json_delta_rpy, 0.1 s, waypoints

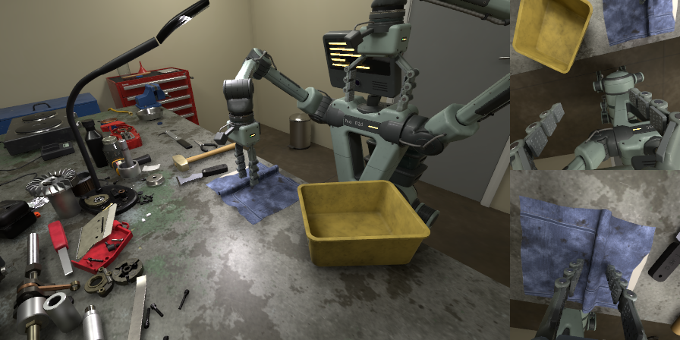R 584 -55 936, 0 0 -100, -1 -100 0, 45. L 369 174 1131, 0 0 -100, 0 -100 0, 116. Camera 928 491 1316, -49 -72 -49, -80 60 -8

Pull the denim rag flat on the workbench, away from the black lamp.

{"right": {"position": {"x": -0.2, "y": 0.8, "z": -18.2}, "rotation": {"roll": 0.0, "pitch": -0.2, "yaw": 0.3}, "grip": 0.48}, "left": {"position": {"x": -0.2, "y": 0.0, "z": 0.0}}}
